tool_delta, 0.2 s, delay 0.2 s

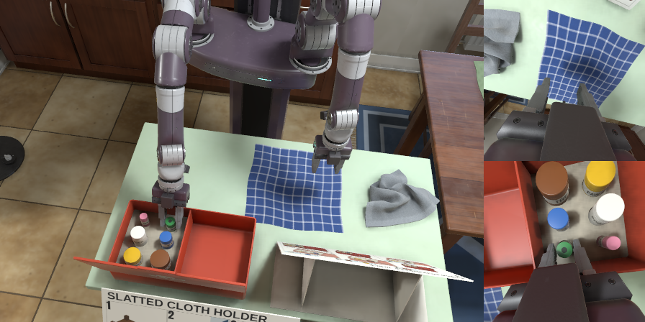R -172 1095 565, -5 90 -43, -99 1 14, 35. L 271 1006 701, 0 100 0, -100 0 1, 55. Base. Camera 1155, 2 81 58, 100 -3 0

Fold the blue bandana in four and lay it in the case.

R511497464501498496500 B500500500
